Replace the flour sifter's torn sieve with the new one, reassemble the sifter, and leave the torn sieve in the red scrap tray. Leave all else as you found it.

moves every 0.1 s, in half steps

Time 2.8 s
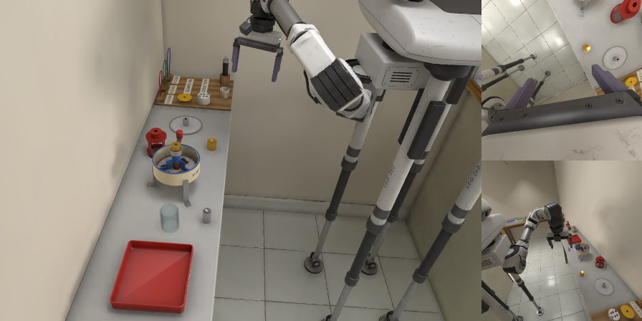C539 R518629505493599485406499534110e557595435

R500500500500500500460
R493498491499504502460
R483494473498512504460
R470492453496522505500
R459494437493532506460
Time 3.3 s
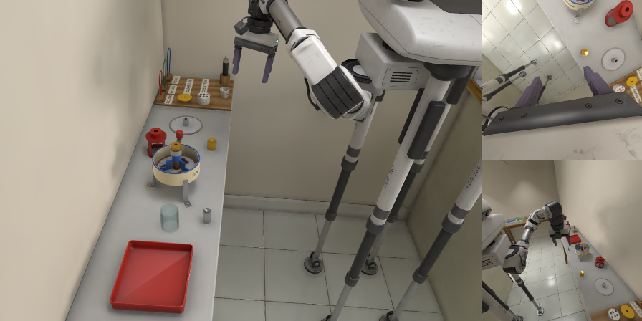C539 R513627499489598484410497544074e558598433

R453494432492536508460e529522473
R453494432494538508470e541512474
R455494433493540510500e551504476
R457496434492542509500e536518476
R456496436492540509500e525528476
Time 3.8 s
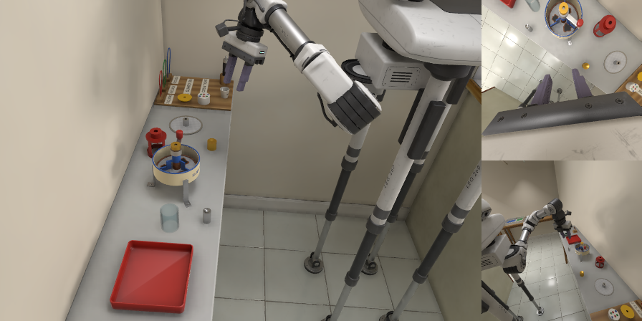C539 R502626482477596484430496572040e566603426

R455496437492540509500e530520480
R457496438492540509500e536516483
R457496438492540509500e528526481
R455496437494540508500
R454500435494540508500e515538480
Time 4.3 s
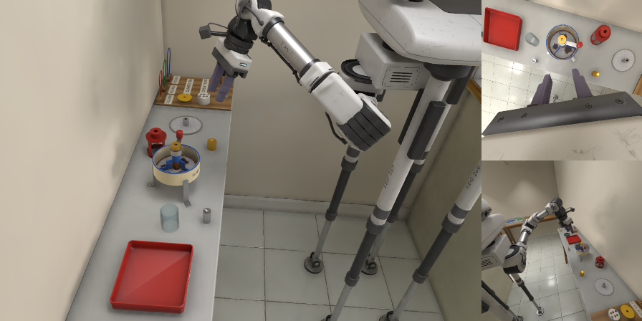C539 R491625466465593488459496591040e572610421

R455500433492540509500e528518486
R457500434492538509500e526514489
R462500442494532508500
R470506457496522505500
R482506475497512503500
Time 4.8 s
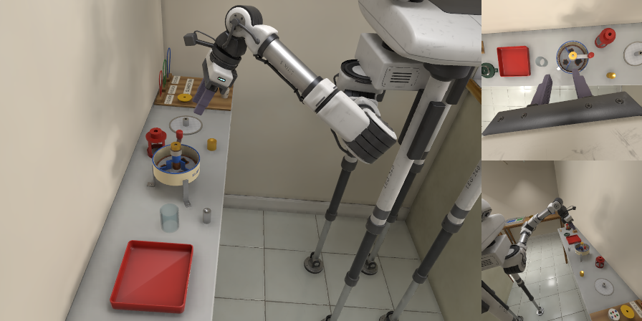C539 R481626452458590494485500599040e576615418

R491502490
hold
hold
R499502502500502500500
R493512506500506496500
R485524511499512491500
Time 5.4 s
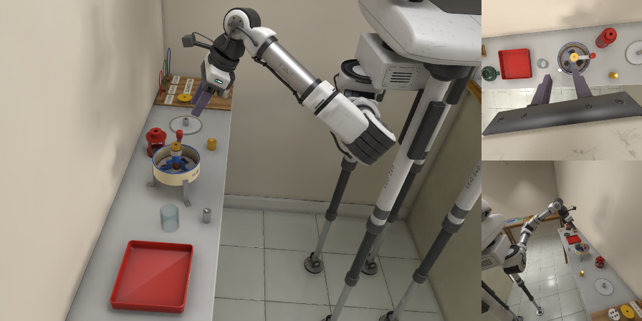C539 R480627452458590495488500599040e575616418

R474538515498520484500
R471546516498526480500
R471550518497530477500
R471550518495530476500
R473550517495530476500
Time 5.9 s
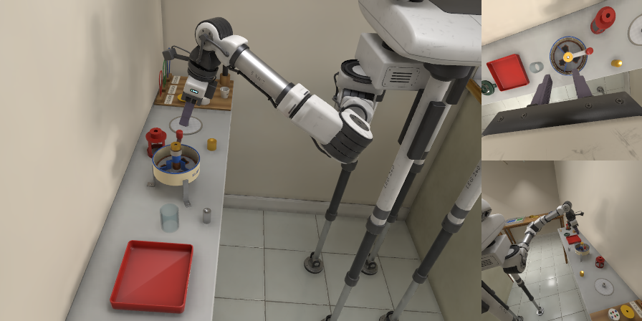C539 R473638456473596500510503599040e563618421

R476550516497530477500e452496521
R477554514497530477500e460486522
R477554512496530479500
R482556512496528479500
R487556510497526481500e464508517
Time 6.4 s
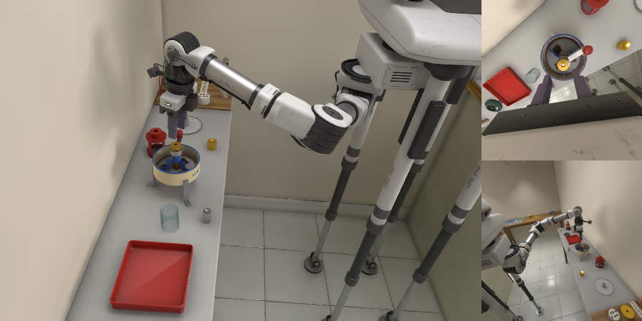C539 R468651459494600501536501593040e551618427

R493552506497518488500e482494512
R497546501499508493500e498494504
R500538500e501508498
R500530500
R500516500
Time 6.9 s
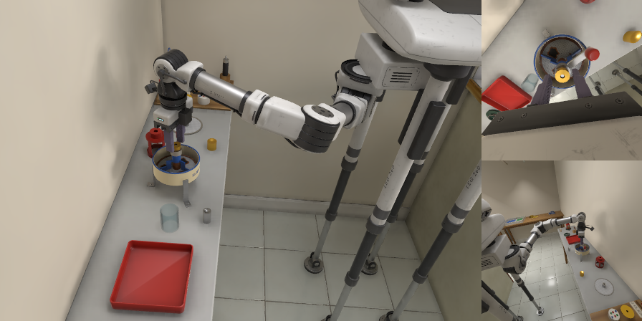C539 R467662460500600500543500590040e549619428

hold
hold
R500500500500500500476
hold
hold
hold
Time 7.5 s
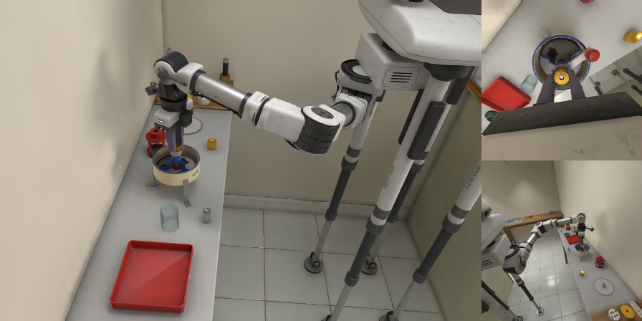C539 R467663460501600500543499590025e549620428

R499500497499500502500
hold
R499500497500492500500
R499500497500456500500
R499500497498414499500
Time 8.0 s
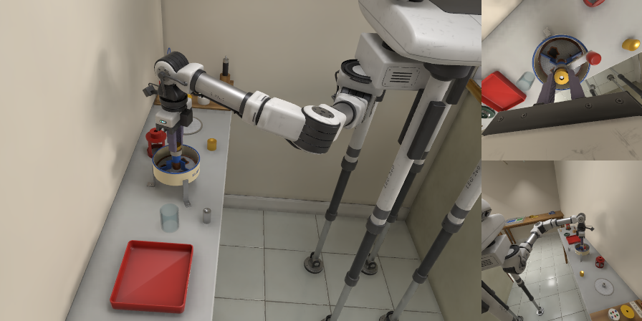C539 R467663460500600501527499596025e549619428

R499500497498386499500
R499500497498380499500
R499500497498380499500
R499500497500382500500
R499500497498382499500
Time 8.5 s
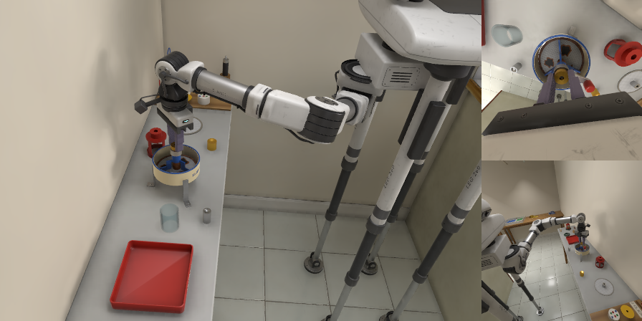C539 R467663460499600500433499574025e551613429

R499500497499382497500
R499500497501380498500e502484505
R499500497499380497500e498504499
R499500497499382497500
R499500497499390497500
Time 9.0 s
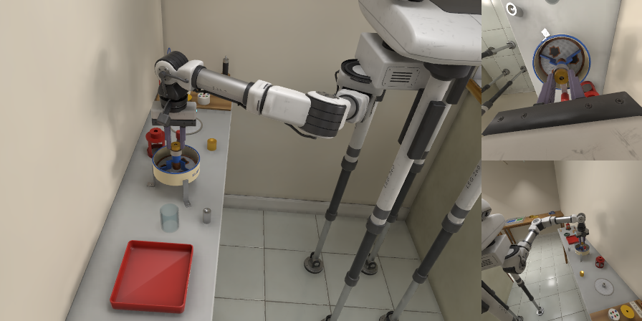C539 R467663460500600500402500482025e551610430

R499500497498426499500
hold
hold
R501500498500498500500
hold
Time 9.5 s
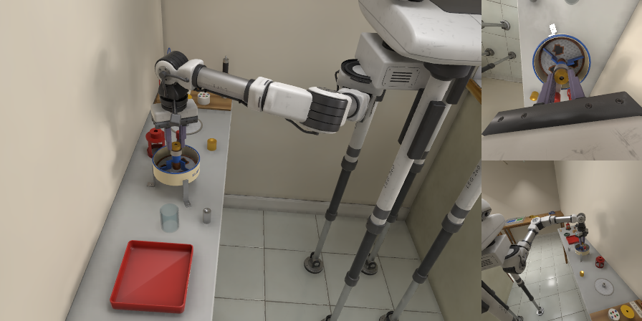C539 R467663460499600500408500460025e552608431

hold
R501500498500500500511
hold
hold
hold
R500500500500524500500
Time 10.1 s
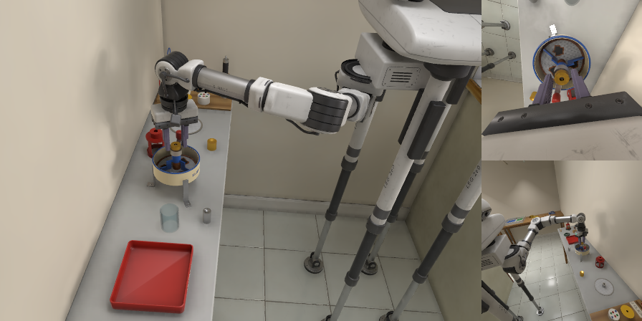C539 R467663460499600500408500460036e552608431

R500500500500570500500
R500500500500606500500
R498500499500618500500
R500500500499620502500
R500500500499620502500
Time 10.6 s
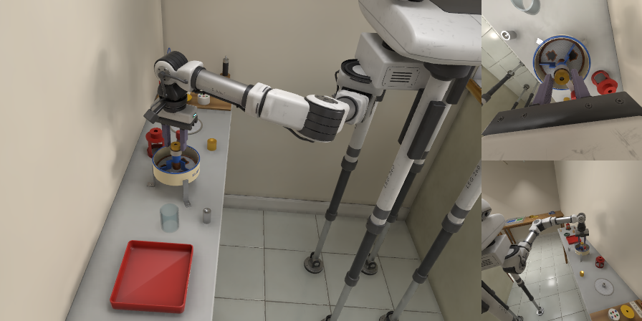C539 R467663460500600500408500540036e551613429

R500500500500620500500e494530493
R500500500500620500500
R500500500500620500500
R500500500499622502500
R499500502502622501500
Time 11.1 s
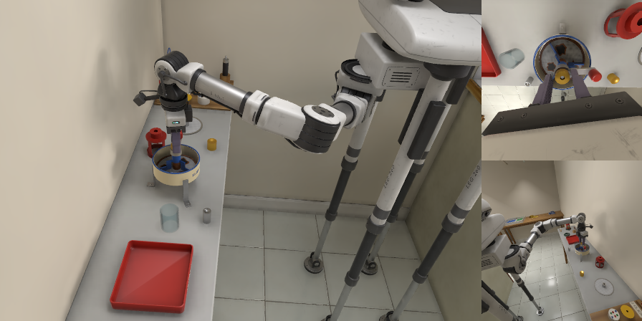C539 R467663460500600500488500599036e549619428

R500502500502620501500
R500500500500620500500
R500500500499620502500e502494501
R500500500499620502500
R500500500500620500500
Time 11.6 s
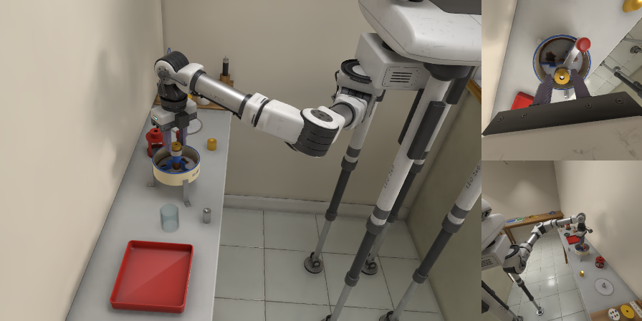C539 R467663460500600500580500560036e549621428

R500500500500622500500
R500500500500620500500e502492501
R500500500502620501500e504484502
R500498500502620501500
R500500500500620500500
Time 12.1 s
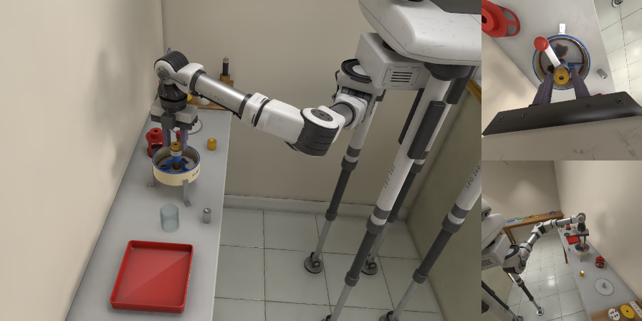C539 R467663460500600500592500461036e549621428

R500502500499620502500e498506499
R500500500499596502500e504484502
R500500500500552500500
hold
hold
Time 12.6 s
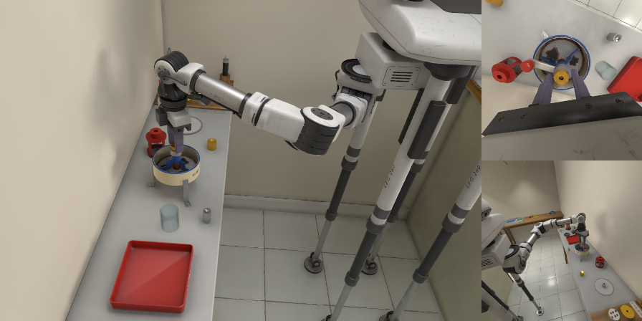C539 R467663460500600500550500413036e549620428

R500500500500500500480
hold
hold
hold
hold
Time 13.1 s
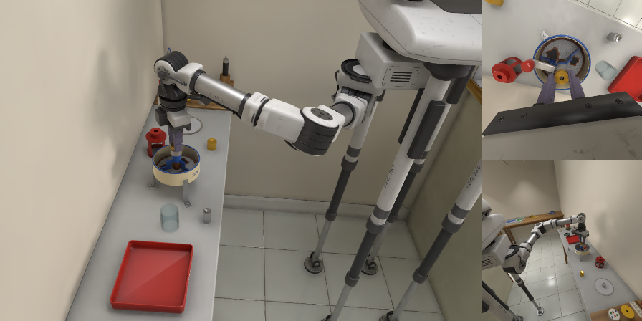C539 R467663460500600500550500413025e549620428

hold
R501500498500474500500
R501500498500430500500
R501500498500394500500
R501500498501380498500
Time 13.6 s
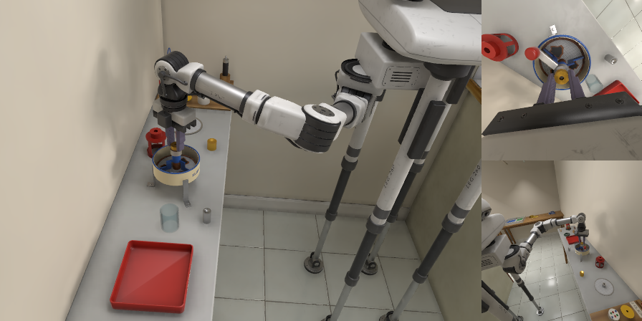C539 R467663460500600500586500448025e549618428

R500500500501380498500
R500500500501380498500
R500500500499380497500
R500500500499378497500
R500500500499378497500e506466511
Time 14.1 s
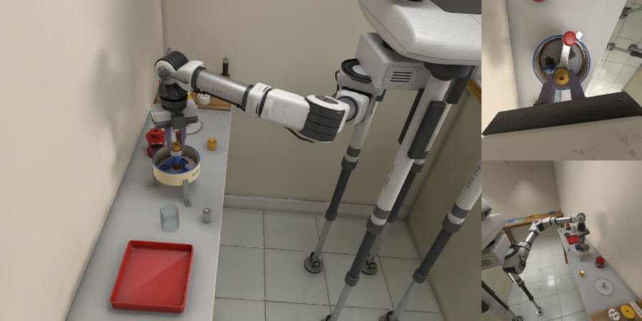C539 R467663460500600500587500548025e551613429

R500500500501380498500e503478508
R500500500501380498500e499496502
R498500499501380498500
R498500499501378498500e498504499
R498500499501378498500e498506499
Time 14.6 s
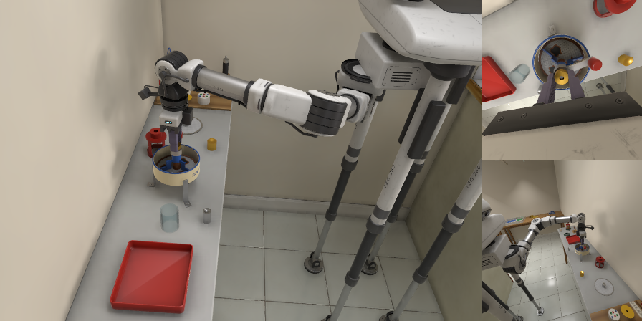C539 R467663460500600500502500600025e551610430

R498500499501380498500
R498500499501380498500e498504499
R499500497500380500500e498502499
R499500497500378500500e496506498
R499500497499378497500e498506499
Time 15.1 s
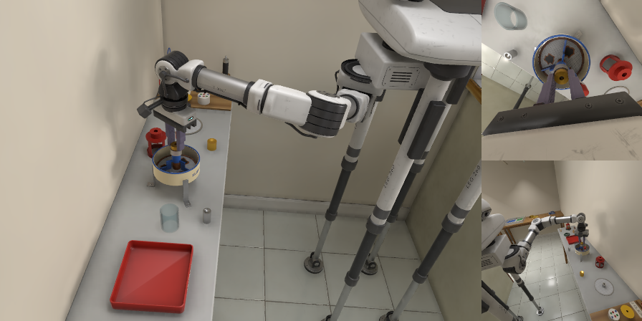C539 R467663460500600500415500552025e551610430

R499500497499380497500
R499500497499380497500e501494503
R499500497498378499500e498502499
R499500497499404497500
R499500497501448498500
